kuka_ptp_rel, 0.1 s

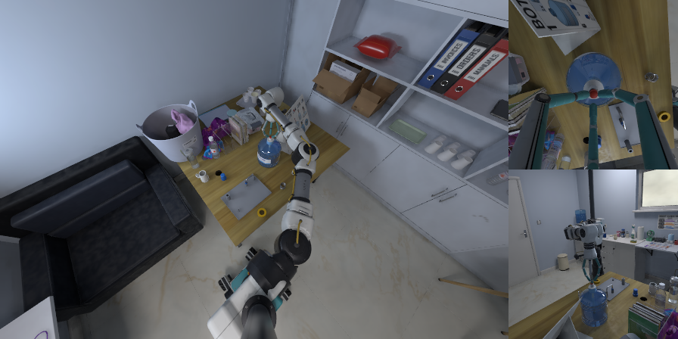R joints 97 63 -84 54 85 -100 -139, 571 -685 281, 0 0 -100, -65 76 0, 19, tips 0 -15 199, 14 8 199, -15 8 199. Torso joints 360. Base. Head -43 57. Camera 56 -60 1121, 39 -36 -85, -68 -73 0

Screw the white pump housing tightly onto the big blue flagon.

PTP_REL {A1 0.26, A2 -0.27, A3 -0.94, A4 3.10, A5 1.10, A6 0.40, A7 6.90}
GRIP(25.7)
SET_thumb({thumb_x 0.0, thumb_y -2.1, thumb_z 0.0})
SET_index({index_x 1.8, index_y 1.3, index_z 0.0})
SET_middle({middle_x -1.9, middle_y 1.3, middle_z 0.0})
